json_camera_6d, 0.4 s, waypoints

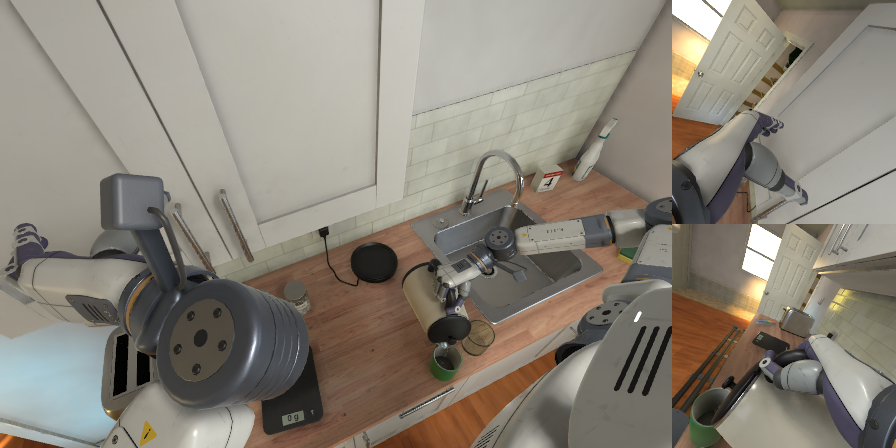R 283 217 852, -25 87 43, -93 -10 -35, 0, tips 54 59 103, 20 41 65, 6 40 64, -10 37 58, -23 36 55. L -235 -5 313, -40 -53 75, 91 -33 25, 96, tips 15 12 123, 21 -106 124, 4 -106 125, -13 -107 122, -28 -104 102. Base. Camera 1022, -7 -68 -73
{"right": {"position": [0.283, 0.217, 0.852], "rotation": [0.261, 0.489, -0.832, -0.932, -0.096, -0.349], "gripper": 0.000, "thumb": [0.054, 0.059, 0.103], "index": [0.020, 0.041, 0.065], "middle": [0.006, 0.040, 0.064], "ring": [-0.010, 0.037, 0.058], "little": [-0.023, 0.036, 0.055]}, "left": {"position": [-0.235, -0.005, 0.313], "rotation": [-0.112, -0.781, -0.614, 0.912, -0.326, 0.250], "gripper": 0.096, "thumb": [0.015, 0.012, 0.123], "index": [0.021, -0.106, 0.124], "middle": [0.004, -0.106, 0.125], "ring": [-0.013, -0.107, 0.122], "little": [-0.028, -0.104, 0.102]}, "base": [0.000, 0.000, 0.000]}

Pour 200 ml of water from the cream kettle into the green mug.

{"right": {"position": [0.284, 0.218, 0.840], "rotation": [0.268, 0.565, -0.780, -0.929, -0.061, -0.364], "gripper": 0.000, "thumb": [0.025, 0.082, 0.087], "index": [0.022, 0.045, 0.053], "middle": [0.005, 0.045, 0.063], "ring": [-0.011, 0.045, 0.056], "little": [-0.023, 0.041, 0.049]}, "left": {"position": [-0.234, -0.004, 0.311], "rotation": [-0.112, -0.781, -0.615, 0.912, -0.327, 0.249], "gripper": 0.096, "thumb": [0.015, 0.012, 0.123], "index": [0.021, -0.106, 0.124], "middle": [0.004, -0.106, 0.125], "ring": [-0.013, -0.107, 0.122], "little": [-0.028, -0.104, 0.102]}, "base": [0.000, 0.000, 0.000]}
